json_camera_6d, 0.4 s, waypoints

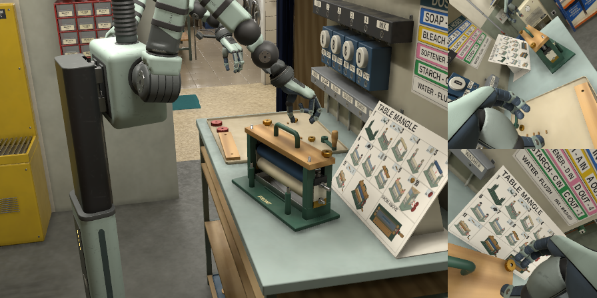R 208 -80 1410, 4 93 35, 100 -1 -9, 36, tips 13 15 104, 20 64 105, 5 64 105, -8 34 55. L 31 -296 1956, 5 94 35, -65 -23 73, 36, tips 13 -15 104, 20 -64 106, 5 -64 105, -8 -34 55. Base. Camera 1605, -3 -93 -38
{"right": {"position": [0.208, -0.080, 1.410], "rotation": [0.083, -0.356, 0.931, 0.996, -0.006, -0.091], "gripper": 0.036, "thumb": [0.013, 0.015, 0.104], "index": [0.020, 0.064, 0.105], "middle": [0.005, 0.064, 0.105], "ring": [-0.008, 0.034, 0.055]}, "left": {"position": [0.031, -0.296, 1.956], "rotation": [-0.761, 0.259, -0.595, -0.647, -0.234, 0.726], "gripper": 0.036, "thumb": [0.013, -0.015, 0.104], "index": [0.020, -0.064, 0.106], "middle": [0.005, -0.064, 0.105], "ring": [-0.008, -0.034, 0.055]}, "base": [0.000, 0.000, 0.000]}

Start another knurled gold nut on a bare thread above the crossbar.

{"right": {"position": [0.208, -0.080, 1.410], "rotation": [0.083, -0.355, 0.931, 0.996, -0.007, -0.091], "gripper": 0.036, "thumb": [0.013, 0.014, 0.104], "index": [0.021, 0.064, 0.105], "middle": [0.005, 0.063, 0.105], "ring": [-0.008, 0.034, 0.056]}, "left": {"position": [0.031, -0.296, 1.956], "rotation": [-0.761, 0.259, -0.595, -0.647, -0.233, 0.726], "gripper": 0.036, "thumb": [0.013, -0.015, 0.104], "index": [0.019, -0.065, 0.105], "middle": [0.005, -0.065, 0.105], "ring": [-0.008, -0.034, 0.055]}, "base": [0.026, 0.103, 0.046]}
